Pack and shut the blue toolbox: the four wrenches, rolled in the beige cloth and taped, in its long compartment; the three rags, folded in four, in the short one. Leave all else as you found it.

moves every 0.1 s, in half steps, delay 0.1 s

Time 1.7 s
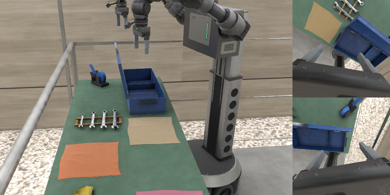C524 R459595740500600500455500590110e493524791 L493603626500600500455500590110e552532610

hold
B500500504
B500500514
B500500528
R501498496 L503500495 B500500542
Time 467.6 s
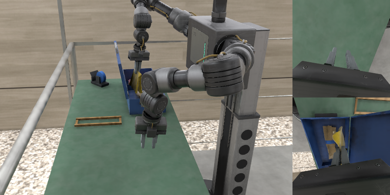C524 R486643649488599502406489466004e491539697 L501659488491598519599507508030e551569438

R489512567504508507500e529512554
R490516573502506508500e531542577
R491518577503506510500e534554582 L499498504500500500500
R492514572503506510500e541564584
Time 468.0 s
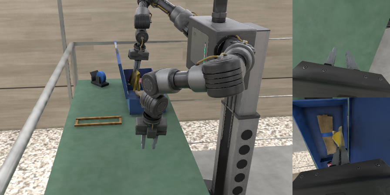C524 R483645663483598505406485471004e499538707 L501659487491598520599507508030e551569438

R493512568502506508500e550576586 L502500499
R491510569502506508500e559580584
R490510573502506508500e566584576
R489508575502508508500e569578566
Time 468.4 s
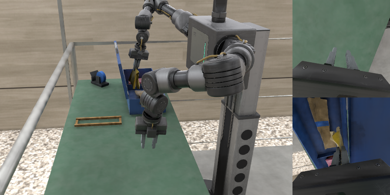C524 R482648678477597507405479475004e510553726 L501659488491598520599507508030e551569438

R488508580500508508500
R488508578500506508500
R487508576502506508500
R487508574502506506500
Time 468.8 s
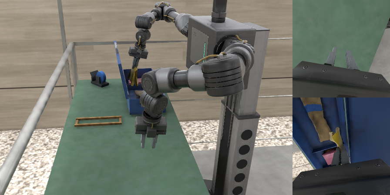C524 R479650695472596508406474480004e527570740 L501659488491598520599507508030e551569438

R486508572500504506500
R487506570500504506500e556544516 Le501500502
R488506565502504506500e542528511
R490506554501504504500e534514510
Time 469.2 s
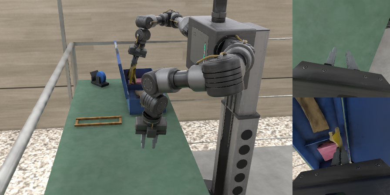C524 R476652711469595508406470483004e542582745 L501659488491598520599507508030e551569438

R489504544
R491504537501502502500
R492504533
R493504529498500501500
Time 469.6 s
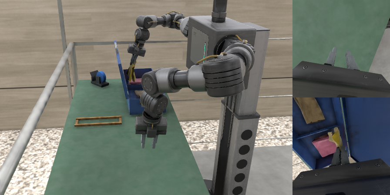C524 R474653721467594509406469485004e548585746 L501659488491598520599507508030e551569438

R494504524
R494504522498500499500
R494504522496500499500
R494504518496498499500
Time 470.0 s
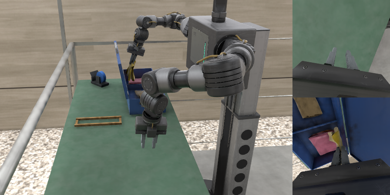C524 R473654727468594508406469485004e550586746 L501659488491598520599507508030e551569438

R496504516496498499500
R497502513496500499500
R497502511
R498502507
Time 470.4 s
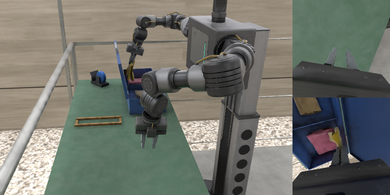C524 R472655731468595504406469485004e551586747 L501659488491598520599507508030e551569438

R499500502499500498500
hold
hold
hold
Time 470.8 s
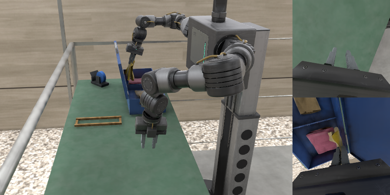C524 R472655732469595503406470486004e550586746 L501659488491598520599507508030e551569438

hold
hold
hold
R496506499
R491512498498500501500
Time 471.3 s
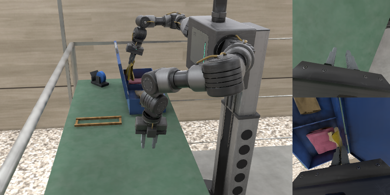C524 R471655732469595503406470486004e550586746 L501659488491598520599507508030e551569438

R487518499
R485520500
R487522499
R491522498498500501500
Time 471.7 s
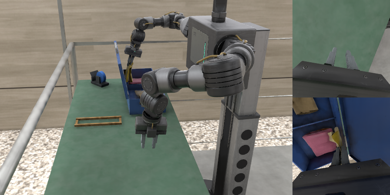C524 R469659731469595503406470486004e548585746 L501659488491598520599507508030e551569438

R498518499
R506516500498500499500
R513516501497500497500
R515516502
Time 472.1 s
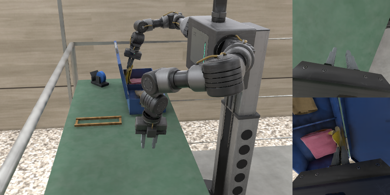C524 R469663731470595501405470486004e547585746 L501659488491598520599507508030e551569438

R519514503499498498500
R526514503499498498500
R532514504499500498500
R534512503
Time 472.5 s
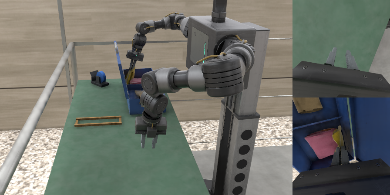C524 R473667732472596500405472486004e550586746 L501659488491598520599507508030e551569438

R532512504499500498500
R530514504
R526516503501500498500
R524516504
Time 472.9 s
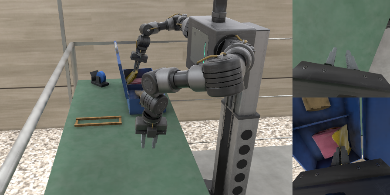C524 R480670733473596500405473486004e556588747 L501659488491598520599507508030e551569438

R521516503499500498500
R523518502499500498500
R524520504499500498500
R524520504499500498500
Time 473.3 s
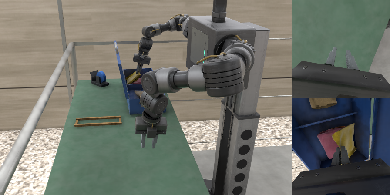C524 R485674733474597500404474486004e559589747 L501659488491598520599507508030e551569438

R521520503501500498500
R519518503501500498500
R517518502
R517518502
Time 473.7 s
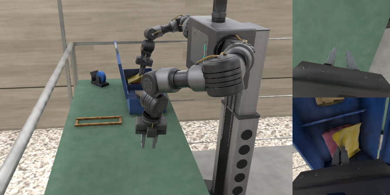C524 R489678734476597501404476486004e562589747 L501659488491598520599507508030e551569438

R515518502
R513518503
R513514501
R508510500
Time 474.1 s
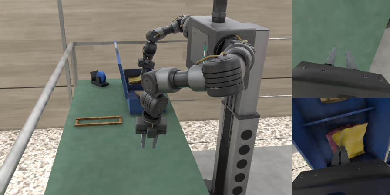C524 R493682735476597501404476486004e564590747 L501659488491598520599507508030e551569438

R506506500
hold
hold
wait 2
R502500499500500500504
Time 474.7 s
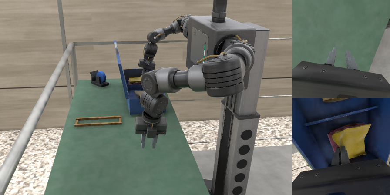C524 R494683735476597501404476486004e565590747 L501659488491598520599507508030e551569438

R504500501500500500508
R506500500
R509500502
R511500501
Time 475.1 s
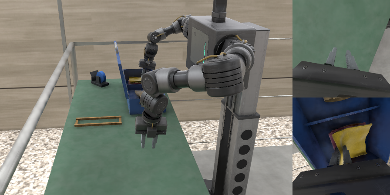C524 R495683735476597501404476486012e565590747 L501659488491598520599507508030e551569438

R513500501500500500504
R513498501
R513498501
R510498499
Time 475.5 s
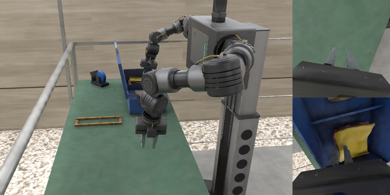C524 R497683735476597501404476486016e568590747 L501659488491598520599507508030e551569438

R508496500500500500503
R507486502
R507476502
R506466500e514500498
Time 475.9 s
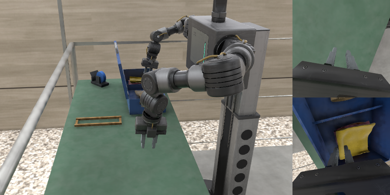C524 R499681735475597501404476486019e571590747 L501659488491598520599507508030e551569438

R504460499e512500499
R500458500e510500499
R498460499500500500505
R495458495501500504500
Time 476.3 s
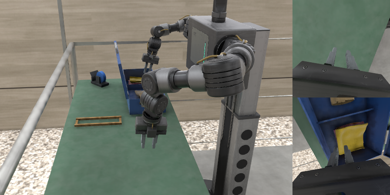C524 R500672735475597501404476486019e574590747 L501659488491598520599507508030e551569438

R492456492502500508508
R491456490503502510500e513480501
R489456489503502510500e509472502
R489458489503500510500
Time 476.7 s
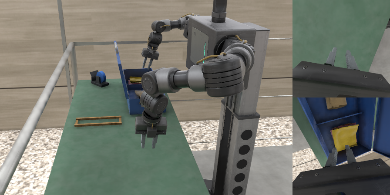C524 R498663733470595503406470486027e576588747 L501659488491598520599507508030e551569438

R487462491503500510503
R490468492503500510500
R492476494502500508500
R497488497e502494499
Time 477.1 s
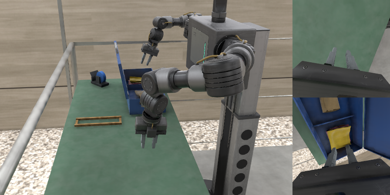C524 R495655732463593505408464485030e578586746 L501659488491598520599507508030e551569438

Re500494500
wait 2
R500500500
hold
R498500499 B499500500
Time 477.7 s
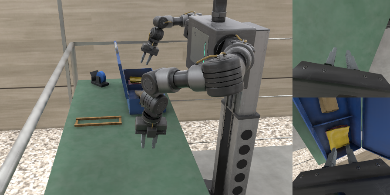C524 R495654731462593505408463485030e578585746 L501659488491598520599507508030e551569438

R493500498 B497500500
R491500498 B496500500
R491498498 B495500500
R489500499 B494500500
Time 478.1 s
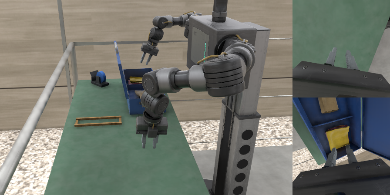C524 R495654731462593505408463485030e578585747 L502659488491598520599507508030e552569438

R487500497 B493500500
R484500496 B492500499
R482498496 B491500499
R481500497 B490500500
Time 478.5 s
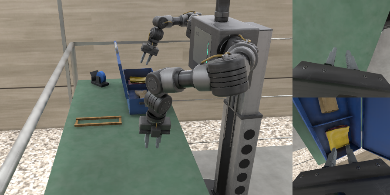C524 R495654731462593505408463485030e578584748 L505659489491598520599507508030e555569439

R479500497 B489500500
R476500496 B488500500
R476498494 B488500500
R476498494 B487500500
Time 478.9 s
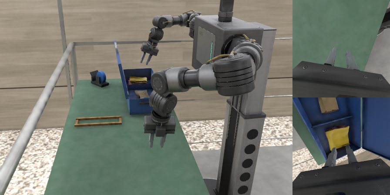C524 R495654731462593505408463485030e577584749 L509659489491598520599507508030e560569439

R474500495 B486500500
R472500495 B485500500
R472500495 B485500500
R469500494 B484500499
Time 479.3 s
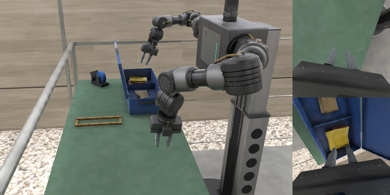C524 R495654731462593505408463485030e576583750 L515659490491598520599507508030e566569441

R470500496 B484500499
R467498494 B484500500
R467498492 B483500500
R465500493 B483500500
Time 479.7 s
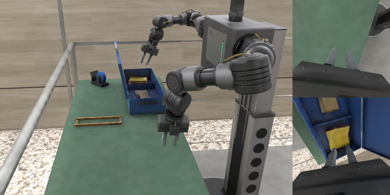C524 R495654731462593505408463485030e576582751 L522659492491598520599507508030e572569442

R467500494 B483500500
R467500494 B483500500
R467500492 B482500500
R467498492 B483500500
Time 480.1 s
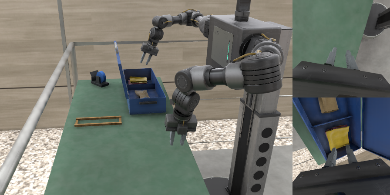C524 R495654731462593505408463485030e576581751 L529659493491598520599507508030e579569443

R467498494 B483500500
R467500494 B483500500
R467500494 B483500500
R467498494 B484500500
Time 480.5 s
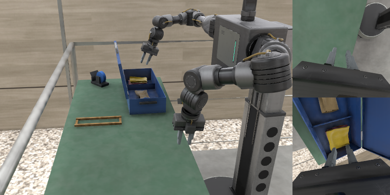C524 R495654731462593505408463485030e576581751 L537659494491598520599507508030e587569445

R469498494 B484500500
R469500494 B485500500
R471500493 B485500500
R474500495 B486500500
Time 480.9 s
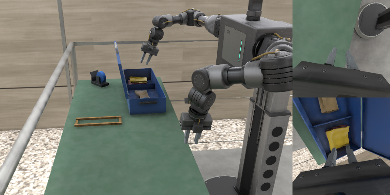C524 R495654731462593505408463485030e576581751 L543659496491598520599507508030e594569446

R474500497 B487500500
R476500496 B488500500
R476500494 B488500500
R478500495 B489500500
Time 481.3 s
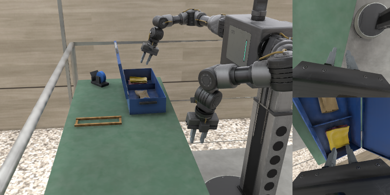C524 R495654731462593505408463485030e577580750 L549659497491598520599507508030e599569447

R480500495 B490500500
R482500496 B491500500
R482500496 B491500500
R485498498 B492500500
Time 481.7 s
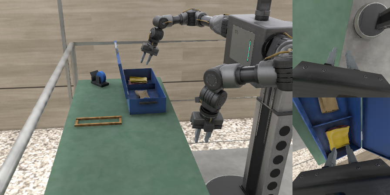C524 R495654731462593505408463485030e577580749 L553659498491598520599507508030e604569448

R489498499 B494500500
R491498498 B495500500
R491500498 B496500500
R493500498 B497500500
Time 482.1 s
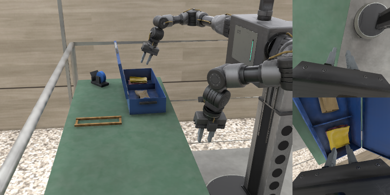C524 R495654731462593505408463486030e578580748 L556659498491598520599507508030e606569448

R496500499
hold
hold
hold
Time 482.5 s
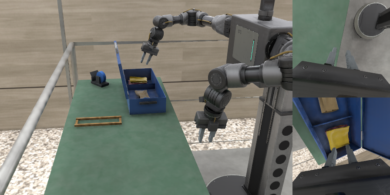C524 R495654731462592505408463486030e577580748 L557659498491598520599507508030e607569448

R495480489499500502504
R489456476
R484436465499500504500
R482426457498498507500
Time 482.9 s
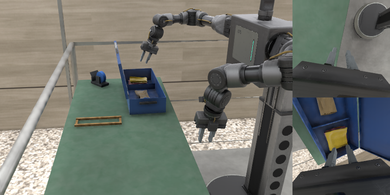C524 R494649729461592504409462486032e577579747 L557659498491598520599507508030e607569448

R478416450498498507500
R476410448498500507500
R473410445496500507500e467454476
R471414446497498505500e468440473
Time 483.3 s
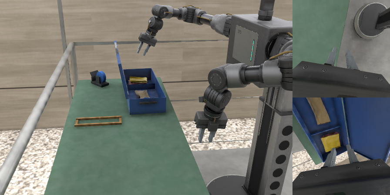C524 R489632719456590502411457486034e572575745 L557659498491598520599507508030e607569448

R472422448497498505505e469440471
R472436449e471444468
R469452454499500502497e470446465
R464466460e471446462
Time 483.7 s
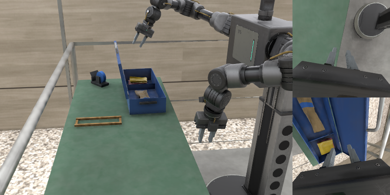C524 R483615707453588500413454486039e565562739 L557659498491598520599507508030e607569448

R461472461e470450458
R456474460498498499500e467452453
R454476458e466456449
R452478459498500499500e463466446
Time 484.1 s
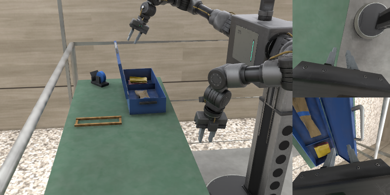C524 R474609699453588499413454486036e559551729 L557659498491598520599507508030e607569448

R450480461498500499500
R451482463496498499500
R456486468
R462486473498500501500
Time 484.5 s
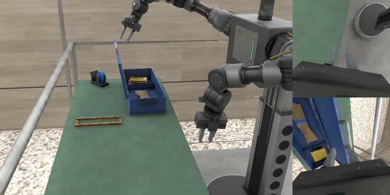C524 R464604690454589497412454486036e551546718 L557659498491598520599507508030e607569448

R471488477498500501500
R479490483
R487494491
R495498497500500500500
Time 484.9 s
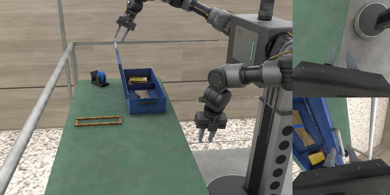C524 R457602685455589495412454487036e545545710 L557659498491598520599507508030e607569448

hold
hold
hold
hold
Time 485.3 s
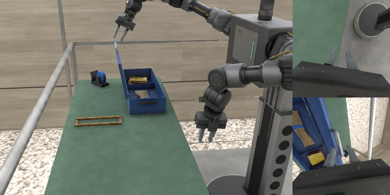C524 R456602685455589495412455487036e545544709 L557659498491598520599507508030e607569448

R498510501
R494520500
R490528501
R485532500
